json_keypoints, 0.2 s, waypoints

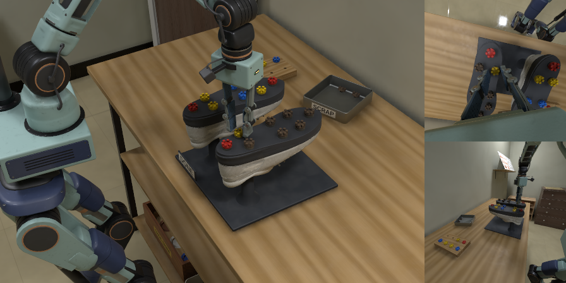R 408 -290 224, 0 0 -100, -55 84 0, 31. Base. Camera -14 -1314 1044, 26 74 -62, 93 -37 -6
{"arm": {"points": [408.1, -289.8, 344.0, 422.0, -311.1, 223.9, 394.0, -268.3, 224.0]}, "base": [0.0, 0.0, 0.000]}

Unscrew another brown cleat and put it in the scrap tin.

{"arm": {"points": [407.3, -290.1, 343.3, 422.9, -313.7, 223.2, 391.7, -266.1, 223.3]}, "base": [-0.1, -0.2, 0.000]}
